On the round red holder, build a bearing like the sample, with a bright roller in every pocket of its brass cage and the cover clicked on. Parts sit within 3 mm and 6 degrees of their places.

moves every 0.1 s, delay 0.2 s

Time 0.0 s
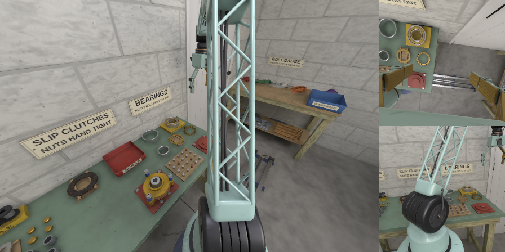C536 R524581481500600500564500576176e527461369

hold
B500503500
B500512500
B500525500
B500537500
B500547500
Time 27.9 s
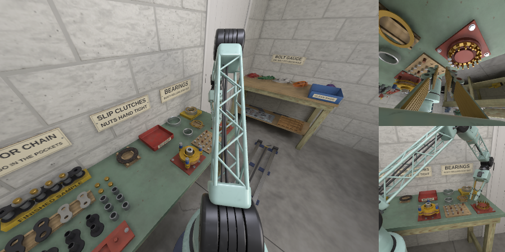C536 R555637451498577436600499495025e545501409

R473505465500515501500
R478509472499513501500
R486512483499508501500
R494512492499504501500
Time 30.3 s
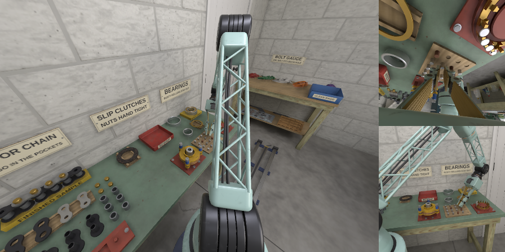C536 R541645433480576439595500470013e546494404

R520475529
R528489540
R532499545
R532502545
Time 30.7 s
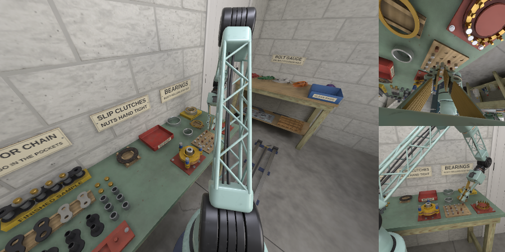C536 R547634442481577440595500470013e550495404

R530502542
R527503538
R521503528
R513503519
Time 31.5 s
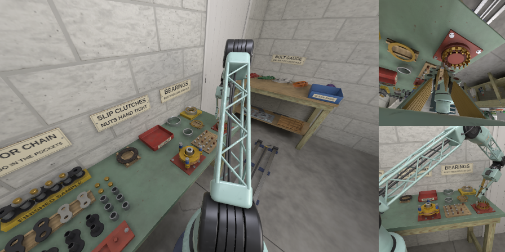C536 R564634466480576438595500470013e559515416

R500500500
hold
R500501500
R500504500
R500508500
R500511500
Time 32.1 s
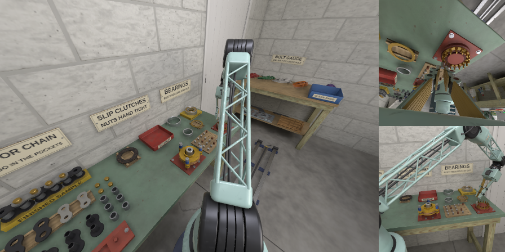C536 R564634466480577439595500470013e559515416

R500513500
R500513500
R500511500
R500508501501500500500
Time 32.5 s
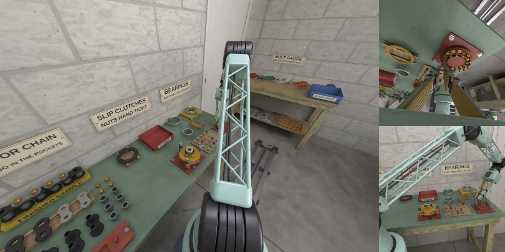C536 R564639466480576438595500470013e559518417

R500504500501500500510
R500501500501500500508
R500500500
hold
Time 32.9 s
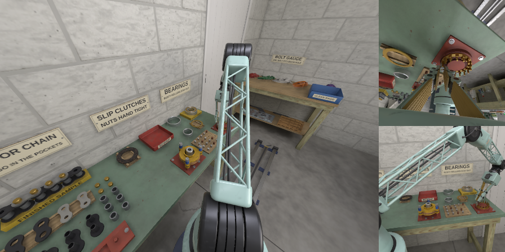C536 R564642466480576439595500470015e559518418

hold
hold
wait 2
R500493500
R499487497500500500504
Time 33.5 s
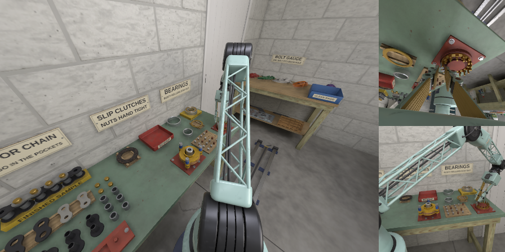C536 R564642466480577439595500470021e559518418

R497485486500503500500
R495489472500507500500
R494494460499510500500
R492497454500512500500
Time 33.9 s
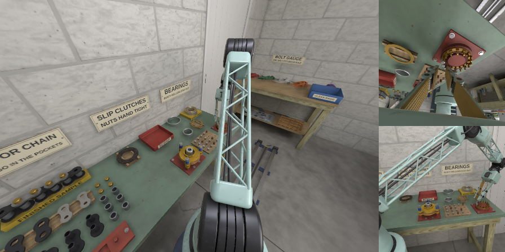C536 R563637461478577440594500466025e559511413

R491501450500513500500
R491500449500513500500
R492501450499512500500
R492501451499512501500
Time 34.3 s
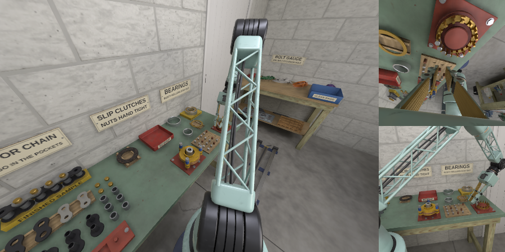C536 R559637441468577445587500450025e563495401

R493504457500511501500
R495508465500509500500
R496512479499505500500
R498513490
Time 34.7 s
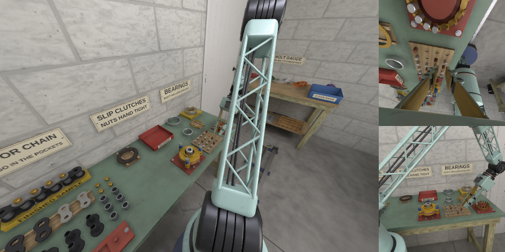C536 R556639423459577451578501437025e566485391

R500508498499500500500
R500503499
R500500500
hold
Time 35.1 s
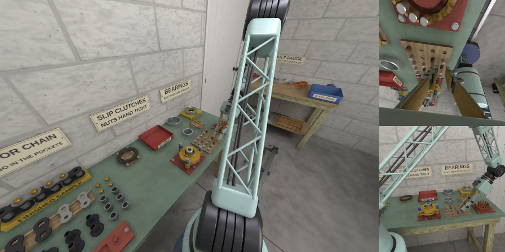C536 R556642421459577451577500436025e567486392

R500501500
R500506500
R500510500
R500512500
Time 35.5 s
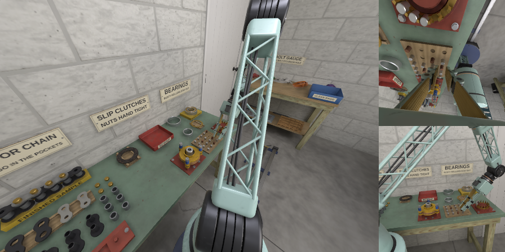C536 R556643421459577451577500436025e567486392

R500509500
R500505500
hold
R500500500500500500484
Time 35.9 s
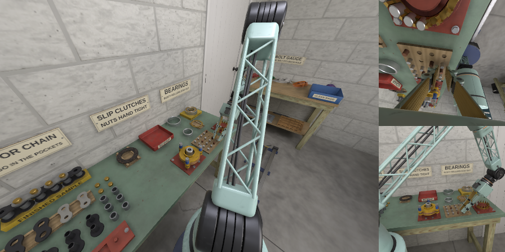C536 R556647421459576450577500436025e568489394

hold
hold
hold
hold
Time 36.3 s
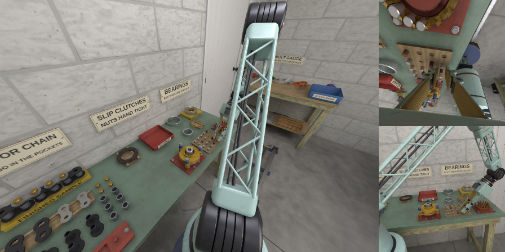C536 R556647421459576450577500436014e568489394

hold
R500499500
R500492500
R500483502
R502472508
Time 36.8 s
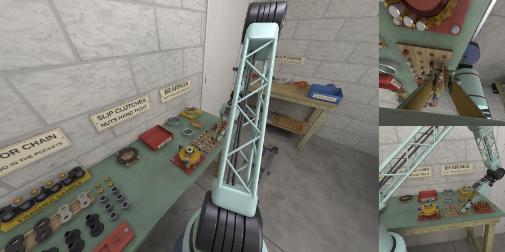C536 R556646421459576450577500436013e568488394

R504467517
R507475532
R510488546
R511499554
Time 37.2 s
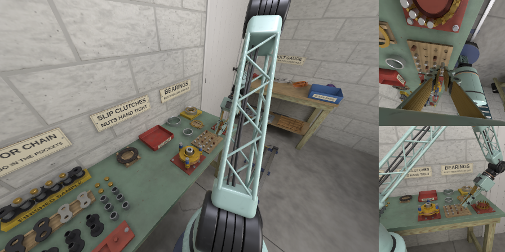C536 R557634428459577451577500436013e566484391

R512502555
R512502555
R512503554
R511503549
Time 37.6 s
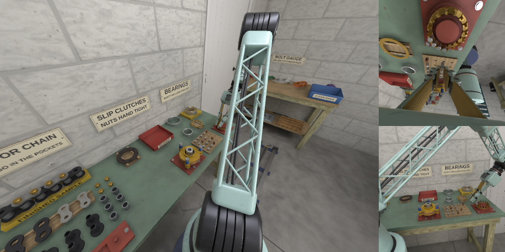C536 R562633450459576449577499436013e568498402

R509503543
R507502532
R504502522
R502502511
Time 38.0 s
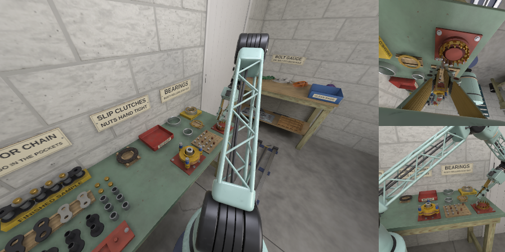C536 R566634467459576450577499436013e570512411

hold
hold
hold
R500503500
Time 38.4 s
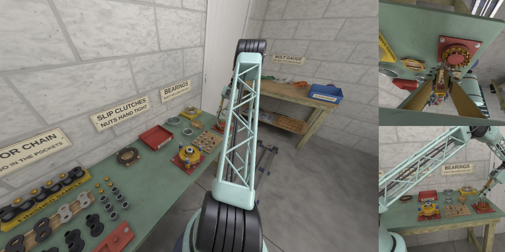C536 R566634470459576450577500436013e571514412

R500506500
R500510500
R500512500
R500513500
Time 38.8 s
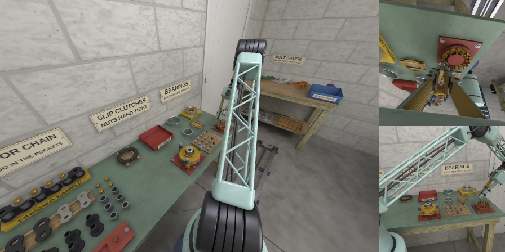C536 R566636470459576450577500436013e571515413

R500512500
R500509500501500499500
R500506500501500499510
R500502500501500500508
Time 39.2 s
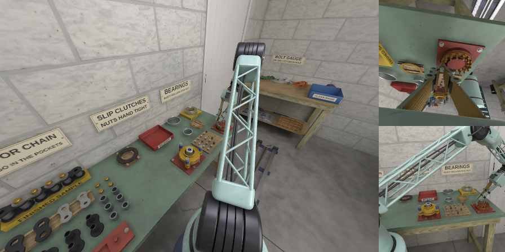C536 R566641470459576450577500436013e571518414

R500501501500500500500
R500500500
hold
hold
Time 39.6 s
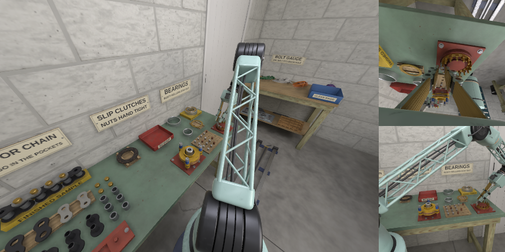C536 R566642470459576450577500436021e571518414

hold
R500493500
R498487499500501500504
R490485491500504500500
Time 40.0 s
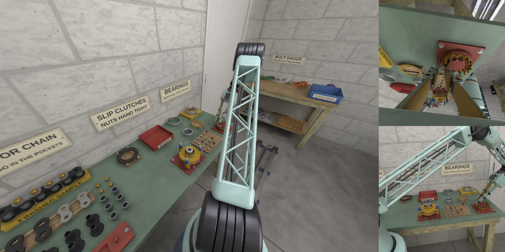C536 R566641470459576450577500436021e571518414

R481489481500507500500
R472494471500510500500
R467498468500511500500
R464501465500512500500
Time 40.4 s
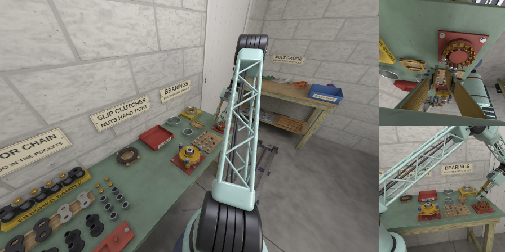C536 R559637463455577454571500429025e569506408

R464501465500513500500
R464500465500513500500
R466501467500512500500
R470504470500510500500
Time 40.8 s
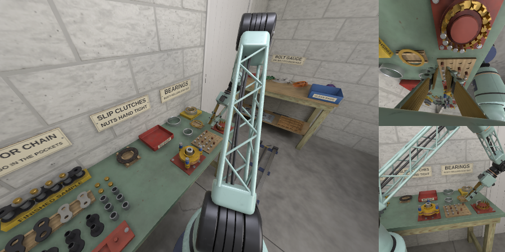C536 R544637449447577463557500418025e564491398

R476508475500509500500
R486512485
R494512493499502501500
R499508499
